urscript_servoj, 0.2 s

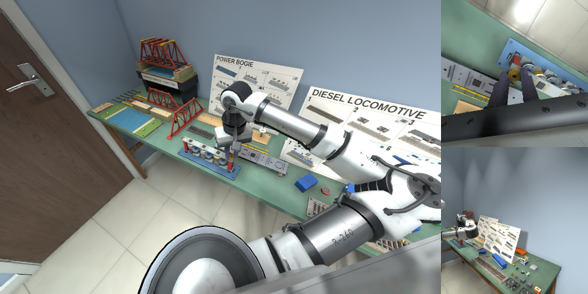R joints 88 98 -73 128 -73 98 -138, 572 -139 102, 0 0 -100, 0 100 0, 21. Torso joints 521. Base. Camera 247 -18 513, 66 -16 -73, -23 -97 0
servoj([1.5303, 1.7159, -1.2733, 2.2282, -1.2707, 1.7159, -2.4003])
rq_move(207)
set_torso([0.521])
set_base([0.000, 0.000, 0.0000])

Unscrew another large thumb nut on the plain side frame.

servoj([1.5221, 1.6892, -1.2591, 2.2298, -1.2838, 1.7428, -2.6031])
rq_move(172)
set_base([0.000, 0.000, -0.0001])
